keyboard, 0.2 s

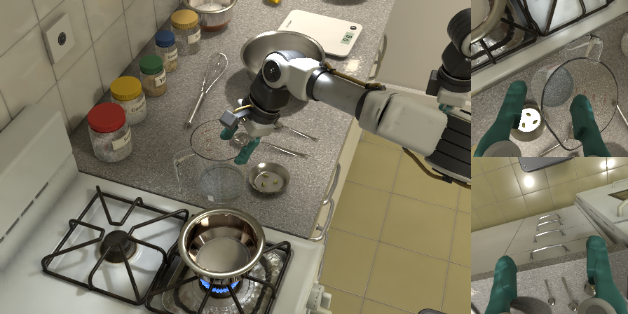R 382 733 804, 0 100 0, -36 0 -93, 72. L -10 765 774, -46 89 -3, -44 -20 88, 46. Camera 939, -1 72 70, 100 1 0

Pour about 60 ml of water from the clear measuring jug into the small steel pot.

L> d4 r1 w3 i1 q4 l1
